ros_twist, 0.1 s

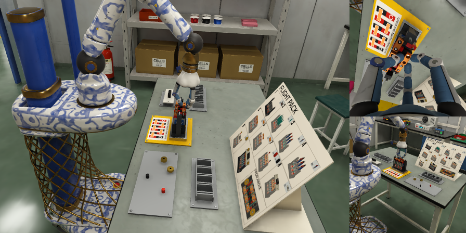R 451 -43 122, -5 0 -100, 100 -2 -5, 16, tips 0 -18 146, 13 8 145, -13 8 146. Base. Camera 439 -1007 658, -3 85 -53, 100 6 4

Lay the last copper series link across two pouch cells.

twist: {linear: {x: 0.000, y: 0.000, z: 0.000}, angular: {x: 0.00, y: 0.00, z: 0.00}}
gripper: {position: 0.014}
thumb: {thumb_x: 0.000, thumb_y: -0.019, thumb_z: 0.004}
index: {index_x: 0.000, index_y: 0.000, index_z: 0.000}
middle: {middle_x: -0.014, middle_y: 0.022, middle_z: 0.008}
cmd_vel: {linear: {x: 0.000, y: 0.000}, angular: {z: 0.00}}
